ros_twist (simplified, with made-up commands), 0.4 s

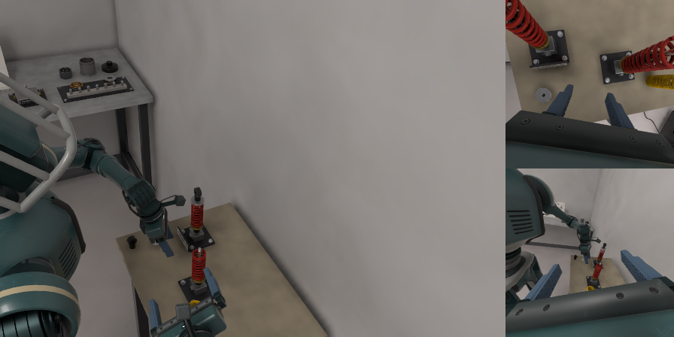R 325 -226 396, 9 98 -19, 90 0 43, 110. L 391 137 118, 32 -11 -94, -25 -97 3, 60. Base. Camera 177 -742 1143, 36 69 -63, 92 -39 10

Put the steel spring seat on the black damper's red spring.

right_twist: {linear: {x: 0.000, y: 0.000, z: 0.000}, angular: {x: 0.00, y: 0.00, z: 0.00}}
right_gripper: {position: 0.110}
left_twist: {linear: {x: -0.040, y: 0.176, z: -0.068}, angular: {x: 0.06, y: 0.05, z: 0.66}}
left_gripper: {position: 0.060}
cmd_vel: {linear: {x: 0.000, y: 0.000}, angular: {z: 0.000}}
